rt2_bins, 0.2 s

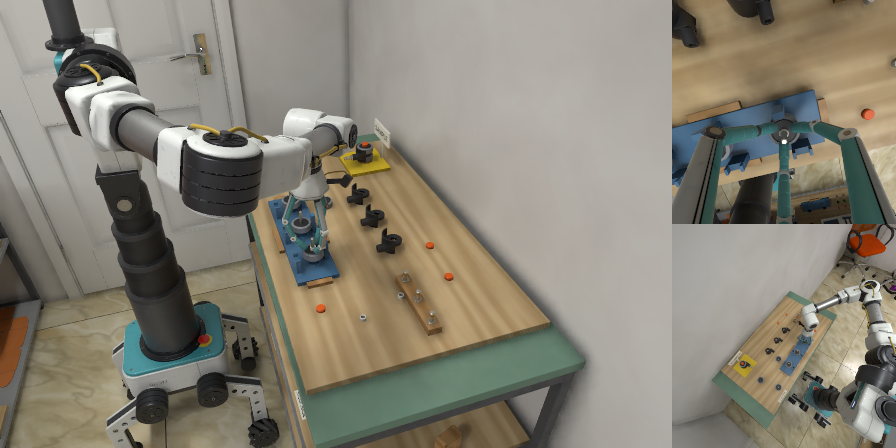R 403 -253 77, -1 0 -100, -71 -70 1, 22, tips 0 -18 199, 15 9 199, -15 9 200. Base. Camera 211 -1129 782, 22 78 -59, 96 -30 -3

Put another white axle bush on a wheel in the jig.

0 128 128 128 128 128 128 218 128 128 128 129 128 128 128 128 128 128 128 128
